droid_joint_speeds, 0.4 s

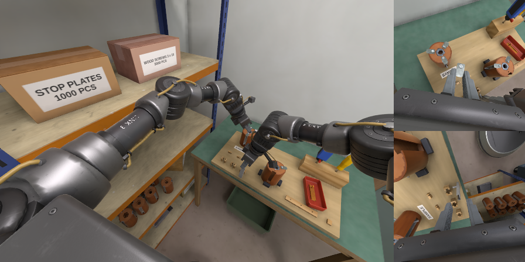R joints 93 -2 -123 67 -50 15 -86, 603 -6 147, 6 16 -98, -94 33 0, 32. L joints 91 5 -109 46 -41 18 89, 761 33 241, 34 -45 -82, -80 -61 0, 15. Torso joints 925. Base. Camera 126 35 739, 68 31 -67, 41 -91 0

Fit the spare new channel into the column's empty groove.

[-0.04, -0.01, -0.02, -0.04, 0.02, -0.01, -0.01, 0.71, 0.00, 0.00, 0.00, 0.00, 0.00, 0.00, 0.00, 1.00, 0.000, 0.000, 0.000, 0.000]
